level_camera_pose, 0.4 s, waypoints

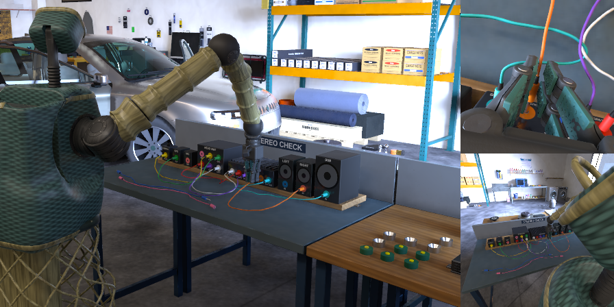R 103 641 2352, 0 100 -1, -73 0 68, 12. Camera 711, 0 22 98, 100 -1 0
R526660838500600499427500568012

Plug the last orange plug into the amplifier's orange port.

R527660840500600499426500568000
